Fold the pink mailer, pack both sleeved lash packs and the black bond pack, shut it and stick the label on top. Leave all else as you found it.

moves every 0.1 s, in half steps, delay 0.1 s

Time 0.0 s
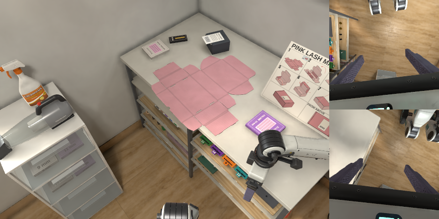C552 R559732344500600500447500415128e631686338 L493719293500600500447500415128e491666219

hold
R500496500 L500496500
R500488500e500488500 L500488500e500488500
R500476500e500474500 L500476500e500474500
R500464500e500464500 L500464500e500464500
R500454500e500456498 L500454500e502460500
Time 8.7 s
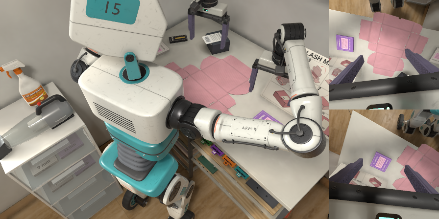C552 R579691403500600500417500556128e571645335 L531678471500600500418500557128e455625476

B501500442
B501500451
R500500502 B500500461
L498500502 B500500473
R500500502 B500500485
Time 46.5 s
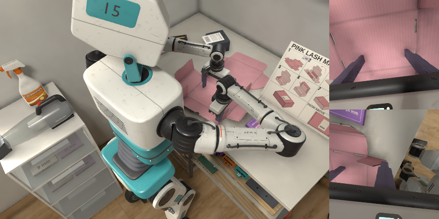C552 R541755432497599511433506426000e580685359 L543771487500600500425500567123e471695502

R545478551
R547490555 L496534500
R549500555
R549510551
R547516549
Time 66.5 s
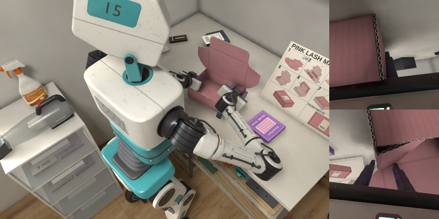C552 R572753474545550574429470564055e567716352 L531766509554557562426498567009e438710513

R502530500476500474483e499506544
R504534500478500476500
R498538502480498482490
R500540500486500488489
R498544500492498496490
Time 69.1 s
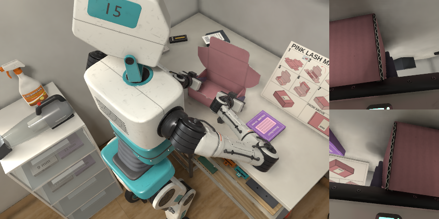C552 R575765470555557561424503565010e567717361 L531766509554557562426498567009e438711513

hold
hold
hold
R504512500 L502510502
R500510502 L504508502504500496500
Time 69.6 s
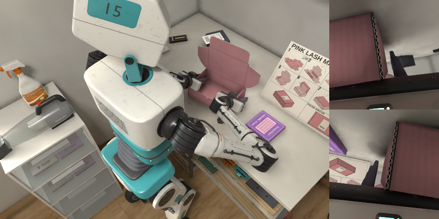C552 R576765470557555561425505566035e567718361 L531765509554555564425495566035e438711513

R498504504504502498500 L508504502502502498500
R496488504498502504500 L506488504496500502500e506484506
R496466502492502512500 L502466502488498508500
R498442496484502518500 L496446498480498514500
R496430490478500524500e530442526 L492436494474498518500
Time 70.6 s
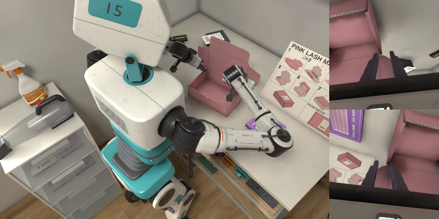C552 R575742462535584542420503560035e576700365 L523742508538583541427499569035e436694520

R519482418480468504540 L404484511490506510540
R521492420482468502540 L402494520494508506540
R521496428484466500540 L404498531494508506540
R519500440484466500540 L413502549494508506540
R519502452484466502540 L427504565496508506540
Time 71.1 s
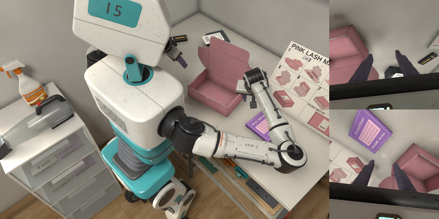C552 R580739441520592535406509532070e577691346 L498738514534589531433500574075e409687523

R519506464484466502540 L441508577496508506540
R520508470484466500529 L451510587496506506538
R520510478484466500500 L457510591496506506500
R520510482484466500500 L459510591496506506500
R518510488484466500500 L461510591498508504500
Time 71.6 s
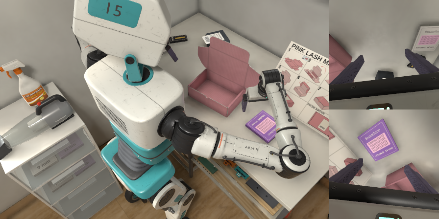C552 R585740432509596526400510498128e577688340 L483740537532592525439500579127e388681517

R518512490484466498500 L459508591498508504500
R518514492484466498500 L459508591498506506500e494492498
R518516494486466500500 L459510591498506506500e502492502
R520518492486466500500 L461516591498506504500
R518522492484466500500 L461522589498506504500
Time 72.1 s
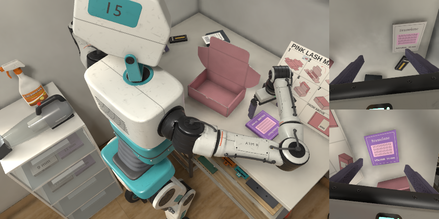C552 R590744430502599513407507464128e578688346 L472743562529594520444500583127e385679516

R518526492484468500500 L465530581498506504500
R518530494488472500500 L469534568498506504500
R514532494490476498500 L475534554500504504500
R510532496492482498500 L483528540500502504500
R506520498 L492518520
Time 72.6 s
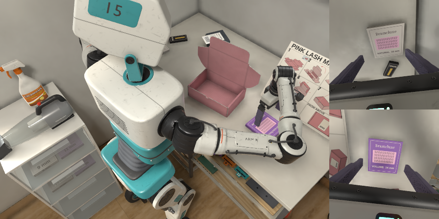C552 R594752428500600501420501440128e579689353 L464751581527595515449501586127e391682518

R502508498498498500500
L498500500502500500500
hold
hold
hold
hold
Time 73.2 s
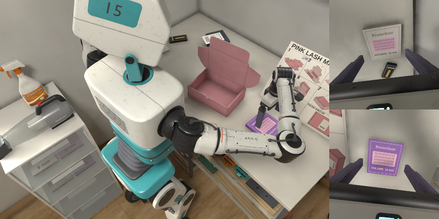C552 R595753427500600500422500438128e579690354 L463752582527595516449500586127e392683519

hold
R500498500 L500498498
hold
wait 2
R498520496506500492500
R496538494512500486500
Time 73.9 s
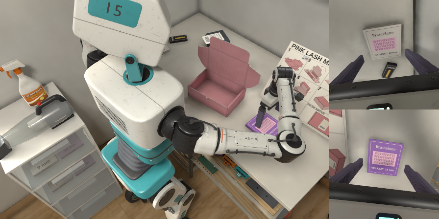C552 R595753427501600500421501438128e579690354 L463752582527595516449500586127e392683519

R496550492514500486500e493508458 L500500500
R498554496512500488500
R498550498506500492500
R500538500502500496500 L500500500
R506520506
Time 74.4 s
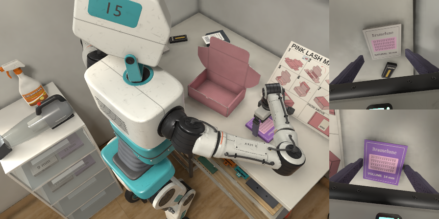C552 R594767426512599509422515439128e577693346 L463752582527595516449500586127e392683519

R510508508498500504500
R510510508490500514500
R504516504482500522500
R500510502488500514500
R498502500496500504500
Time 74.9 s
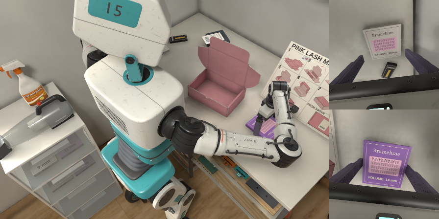C552 R596771427500600501421501438128e577695353 L463752582527595516449500586127e392683519

hold
R500500500500500500486
hold
hold
hold
hold
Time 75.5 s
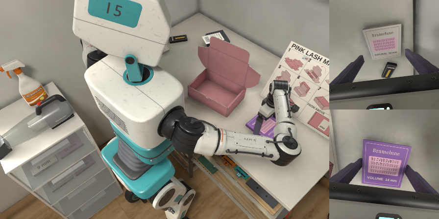C552 R595771427500600500422500438123e577695355 L463752582527595516449500586127e392683519

hold
R500496500
R500478500500500500491
R500454500500502500500
R498432500500508500500
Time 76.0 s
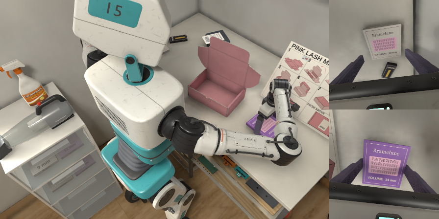C552 R595767427500600500421500438120e577695355 L463752582527595516449500586127e392683519

R492420502500514500500
R488428502500524500500
R484446502498532500500
R482464502500536502500
R482476502500536500500
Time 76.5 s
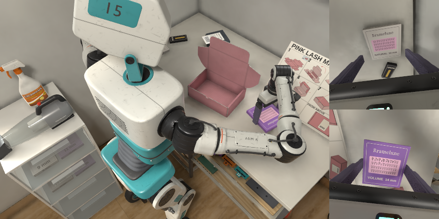C552 R592750428500600500410500456120e579689354 L463752582527595516449500586127e392683519

R484482502500536500500
R484484504500536500500
R482486502500536502500e502492504
R482488502498536502500
R482488502500534500500
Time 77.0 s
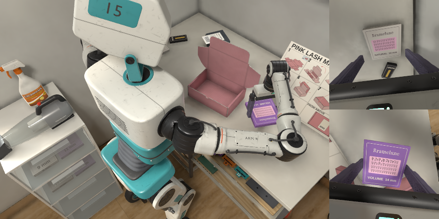C552 R588745428500600500400500490120e579688354 L463752582527595516449500586127e392683519

R482488506500534500500
R480490508500536500500
R476492512500536500500
R472492516500536500500
R468492522500536502500
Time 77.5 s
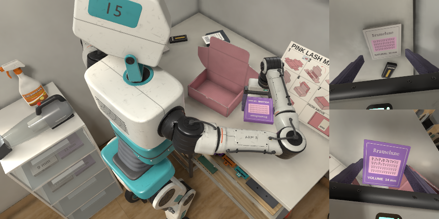C552 R582742431500600500403500524120e579688356 L463752582527595516449500586127e392683519

R459494537500534502500
R449496551500534500500
R443500565500528500500
R439502575500520500500e487502580
R437504581500518500500e481502584
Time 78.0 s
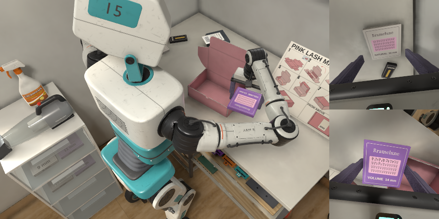C552 R569741444500600500415500552120e578690369 L463752582526595516449500586127e392683519

R437506581502516500500e475504584
R441506575502514500500e473504574
R445504567502514500500
R455502555502512500500
R467502543502508500500
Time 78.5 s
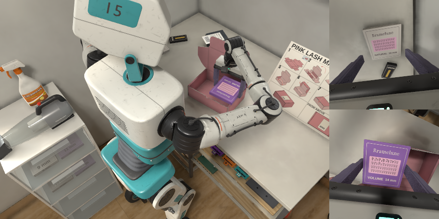C552 R553742465500600500423500564120e571690392 L463752582526595516449500586127e392683519

R482502522
hold
R500500500
R500500500500500500500
R498500504
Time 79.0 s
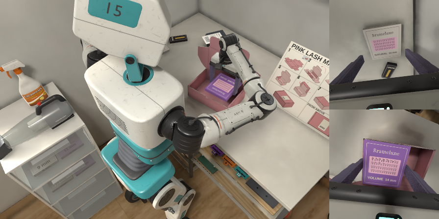C552 R550743469500600500425500566120e568691397 L463752582527595516449500586127e392683519

R486506520
R475514538
R471536544
R475556540
R486574524
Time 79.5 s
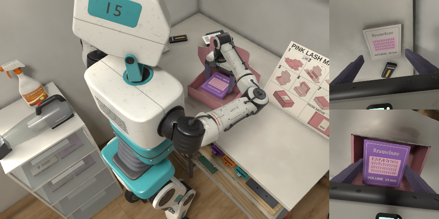C552 R544749477500600499425500566120e564692404 L463752582527595516449500586127e392683519

R498580510
R502572502e494526494
R502558500
R502544500
R500530500500500500510
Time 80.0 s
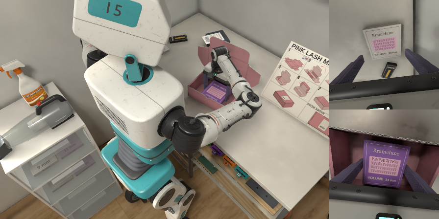C552 R544767479500600500425500566120e560699406 L463752582527595516449500586127e392683519

R500514500
hold
hold
R500500500
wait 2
R500472500 L500518498508500504500
R500440500 L502538498516500510500
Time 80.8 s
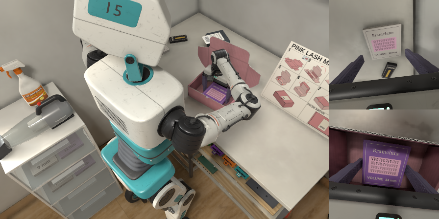C552 R544770479500600500425500566128e559701405 L463752582527595516449500586127e392683519

R500416500 L502552498516500510500
R502406498 L502554498514500508500
R514404490502492500500 L500548498510500506500
R528412478504484500500e532456478 L500536500
R541430463504476502500 L496518506500500500500
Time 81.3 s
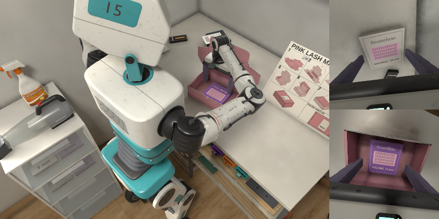C552 R545748478500600501423499564128e563692405 L464765582519594528450485585127e392686518

R551448453506470502500 L492508512496500498500
R555460451508466502500 L494510510484500490500
R557462451508464500500 L496516504476500486486
R557464451506466500500 L500510500484500488500
R557464449506466500500 L502500500494500496500
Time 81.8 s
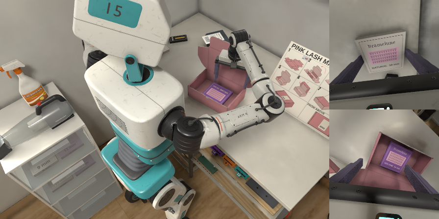C552 R558733466498600508408495539128e573686389 L462769583525595518449497586127e394688519

R555464449508466502500 L500480498
R553464453508466502460 L502456496
R547466463508466500460 L506434486502498500500e480468498
R542466475508466500460 L510424472500496500491
R536468485508466500460 L519428450500494500500
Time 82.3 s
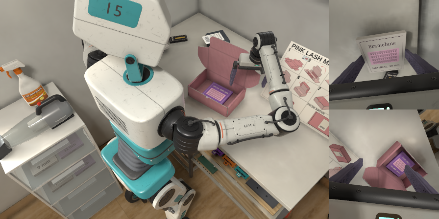C552 R573723453494599515401493507127e579683373 L463761582526595516449500586121e393685519

R532468492508466500460 L527440432498494500500
R528470498508466500460 L533456419498494500500
R526470502508466500469 L535470411498492500500
R524474508508466500500e500482506 L537482407498492500500
R522476512508466500500e500478514 L537486405498492500500
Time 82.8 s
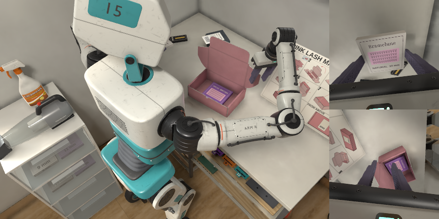C552 R582714451488597520404493474045e579680370 L470746563525595518443499582121e386680517

R520480516508464500500 L537488405498492498500
R520482520508464500500 L537490407498492498500e514500506
R520486526510466500500 L537488407498492500500e528496512
R518492530510468500500 L537490405498492500500
R516498530508470500500 L539490405500492500500
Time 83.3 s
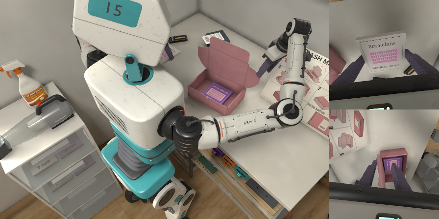C552 R588709456480595522418496443045e579675376 L480742537524595520436500577121e389680518

R514498528508474498500 L541488407500492500500
R510500524506480498500 L545490411498492500500
R508502518504486500500 L553494417498492500500
R504502510502492500500 L565498425498494500500
L573500431498494500500e610512508
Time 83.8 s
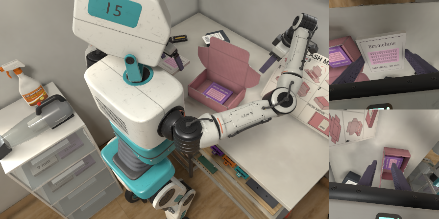C552 R591708463474594523433499426045e576672385 L492740512522595522430500571121e407684523

L579502439e614510498
L585502445500498498500e610508490
L587504449500496498500
L587504449
L579504451500498498500
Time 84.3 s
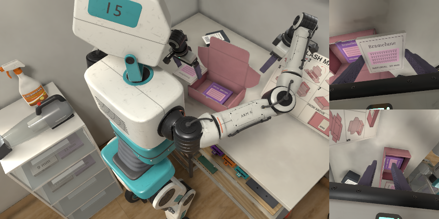C552 R591708463474594523434500425045e576672386 L514740495521595523427500568121e438687521

L573504457500498498500
L559504465500498498500
L546502473
L526500486
hold
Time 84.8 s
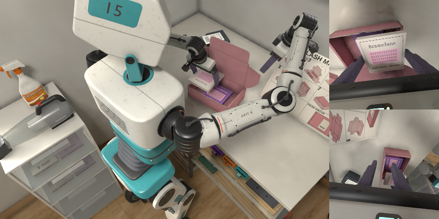C552 R591709463474594523434500425045e576672386 L532742484521595523425500567121e458689513

hold
hold
L518504492
L538512481500498502500
L548528477e544504469
